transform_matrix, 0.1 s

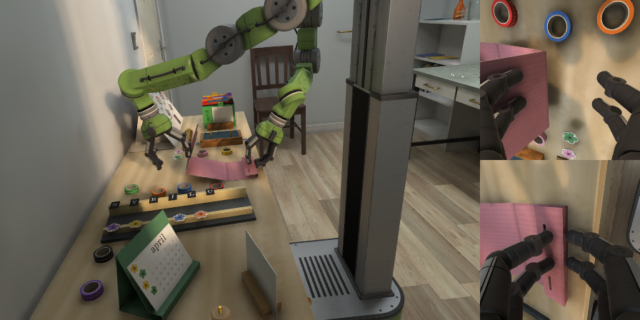R 292 -25 21, 53 0 -85, -85 -1 -53, 13, tips 19 -15 147, 18 15 147, -18 14 147, -18 -15 146. L 555 41 85, -32 0 -95, 95 1 -32, 84, tips 19 50 146, 18 -50 146, -18 -50 147, -18 49 147. Base. Camera 386 1067 503, -4 -92 -40, -100 7 -7
right matrix: 0.010 -0.847 0.532 0.292 -1.000 -0.008 0.005 -0.025 0.000 -0.532 -0.847 0.021; gripper: 0.013; thumb: 0.019 -0.015 0.147; index: 0.018 0.015 0.147; middle: -0.018 0.014 0.147; ring: -0.018 -0.015 0.146
left matrix: -0.007 0.947 -0.321 0.555 1.000 0.008 0.001 0.041 0.003 -0.321 -0.947 0.085; gripper: 0.084; thumb: 0.019 0.050 0.146; index: 0.018 -0.050 0.146; middle: -0.018 -0.050 0.147; ring: -0.018 0.049 0.147
base: 0.000 0.000 0.000

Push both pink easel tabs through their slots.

right matrix: 0.010 -0.847 0.532 0.293 -1.000 -0.009 0.004 -0.025 0.001 -0.532 -0.847 0.021; thumb: 0.019 -0.014 0.147; middle: -0.018 0.015 0.147
left matrix: -0.007 0.910 -0.416 0.536 1.000 0.008 0.001 0.041 0.004 -0.416 -0.910 0.097
